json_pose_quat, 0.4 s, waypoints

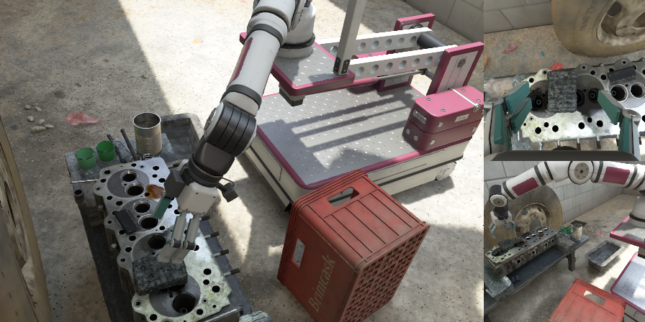R 949 555 601, 49 -2 -87, -12 -99 -4, 100. Camera 1094 1075 1263, -37 -65 -66, -90 44 7
{"arm": {"position": [0.949, 0.555, 0.601], "rotation": [0.007, -0.966, 0.065, -0.251], "gripper": 0.100}}

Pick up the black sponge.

{"arm": {"position": [0.949, 0.555, 0.571], "rotation": [0.008, -0.967, 0.062, -0.249]}}
